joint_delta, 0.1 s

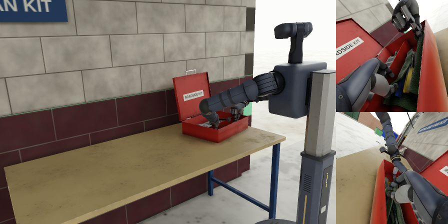R joints 54 35 -63 65 123 -66 -78, 557 -119 107, -11 38 -92, 8 92 38, 0, tips 15 41 125, 22 55 126, 7 45 63, -10 43 56, -22 42 51. L joints 64 28 -101 76 -17 -9 92, 627 15 51, 31 -30 -90, -63 64 -44, 10, tips 15 -29 124, 15 -65 125, 7 -44 74, -9 -40 66, -21 -39 59. Torso joints 783. Base. Camera -775 1375 697, 80 -54 -25, -56 -82 -4

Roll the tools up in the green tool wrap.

R500500500501500500500501t502519493i497481492m500500500r500500500l500500500 L500500500500500500500499t500499500i500499500m500500500r500500500l500500500 B500500500
